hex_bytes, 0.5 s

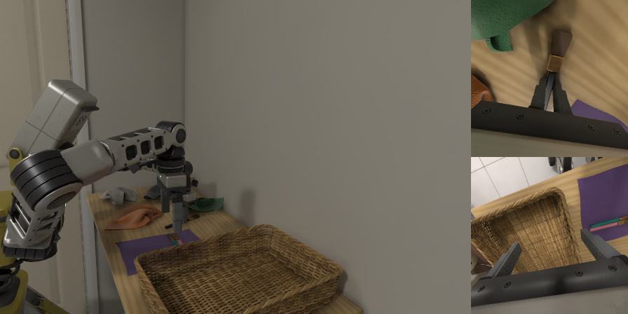R -151 317 743, 0 100 0, -43 0 90, 110. L -194 518 1189, 0 100 0, 76 0 -65, 14. Base. Camera 532, 1 21 98, 100 -4 0

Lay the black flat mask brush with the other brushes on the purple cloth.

8008008008008008000007768A56887FF7FD7AAEC6800800800
